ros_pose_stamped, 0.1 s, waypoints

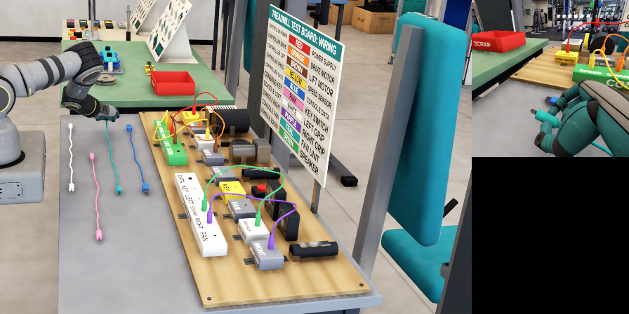R 362 540 840, 1 70 -71, 100 -1 0, 2, tips 15 28 90, 15 48 91, 5 38 52. Base. Camera 237 -1442 1542, 26 89 -38, 96 -25 7
pose: {position: {x: 0.3616, y: 0.5405, z: 0.8395}, orientation: {x: -0.657, y: -0.651, z: -0.271, w: 0.267}}
gripper: {position: 0.0024}
thumb: {thumb_x: 0.0148, thumb_y: 0.0279, thumb_z: 0.0896}
index: {index_x: 0.0154, index_y: 0.0477, index_z: 0.0913}
middle: {middle_x: 0.0053, middle_y: 0.0379, middle_z: 0.0524}
base: {forward: 0.0000, left: 0.0000, turn_left: 0.000}

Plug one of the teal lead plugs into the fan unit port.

pose: {position: {x: 0.3724, y: 0.5130, z: 0.8632}, orientation: {x: -0.657, y: -0.651, z: -0.272, w: 0.267}}
gripper: {position: 0.0000}
thumb: {thumb_x: 0.0155, thumb_y: 0.0367, thumb_z: 0.0853}
index: {index_x: 0.0170, index_y: 0.0388, index_z: 0.0863}
middle: {middle_x: 0.0053, middle_y: 0.0380, middle_z: 0.0523}
base: {forward: -0.0001, left: -0.0007, turn_left: 0.000}
